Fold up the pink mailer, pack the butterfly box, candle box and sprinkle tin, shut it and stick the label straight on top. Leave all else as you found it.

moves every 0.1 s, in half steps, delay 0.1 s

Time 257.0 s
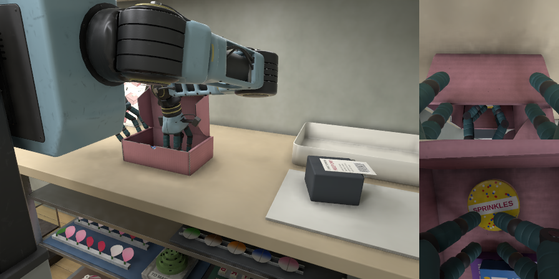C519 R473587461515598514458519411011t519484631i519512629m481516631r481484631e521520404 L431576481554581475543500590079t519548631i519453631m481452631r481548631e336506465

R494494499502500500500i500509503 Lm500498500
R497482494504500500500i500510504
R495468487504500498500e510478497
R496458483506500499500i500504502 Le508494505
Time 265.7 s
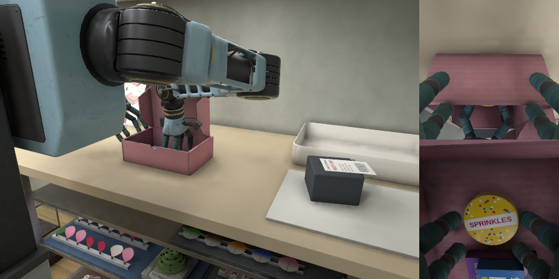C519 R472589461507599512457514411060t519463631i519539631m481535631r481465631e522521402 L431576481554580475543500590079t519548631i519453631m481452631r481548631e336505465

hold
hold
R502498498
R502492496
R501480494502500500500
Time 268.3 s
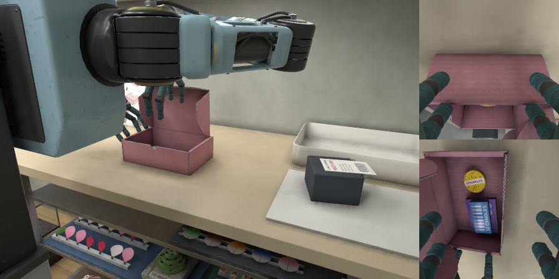C519 R466542443496597525458521412095t519444631i519555631m481555631r481444631e533503392 L431576481554580475543500590079t519548631i519453631m481452631r481548631e336506465

R508406555498496522500
R514442590494498517500
R519476619491498513500
R522496629491498511500
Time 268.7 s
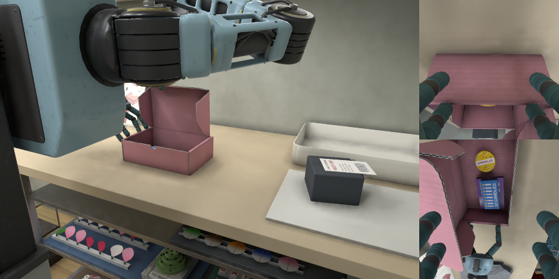C519 R467526453483596523458514410095t519444631i519556631m481556631r481444631e532499393 L431576481554580475543500590079t519548631i519453631m481452631r481549631e336506465

R518524609493500509500
R514548578
R510574541500502502500
R504586519 Lm500499500
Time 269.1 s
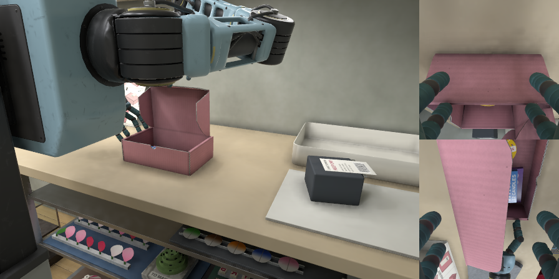C519 R470530470478596518458507410095t519444631i519556631m481556631r481444631e525500401 L431576481554580475543500590079t519548631i519453631m481452631r481548631e336505465

R504580504
R502562500
R500536498
hold
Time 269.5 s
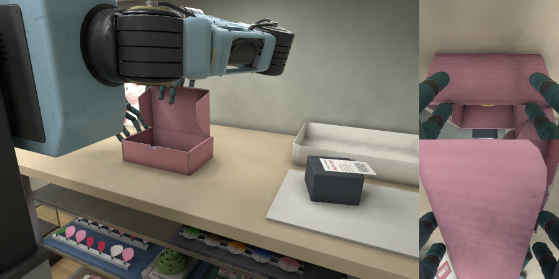C519 R470542471478596518457507410095t519444631i519556631m481556631r481444631e526506401 L431576481554580475543500590079t519548631i519453631m481452631r481548631e336505465

R500506498 Lr500501500
Lr500500499
hold
hold
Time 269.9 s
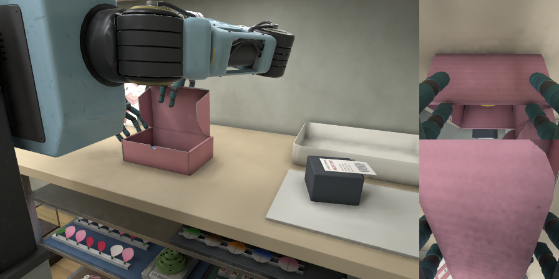C519 R470544471478596518457507410095t519444631i519556631m481556631r481444631e526507401 L431576481554580475543500590079t519548631i519453631m481452631r481548631e336505465

R494502485498500498500
R487502470 Lr500500501
R482506460497500494500 Lm500500501
R480510458497500492500
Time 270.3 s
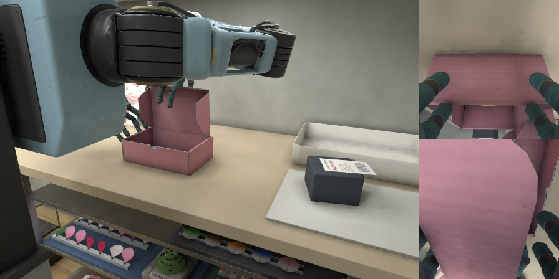C519 R469544470479596518457507410096t519444631i519556631m481556631r481444631e526507400 L431577481554580474543500590079t519548631i519453631m481451631r481548630e336506465

R480514460495500487500 Lr500500501
R478518459495500487500
R480520460493502487500
R482522462493502487500t499501500
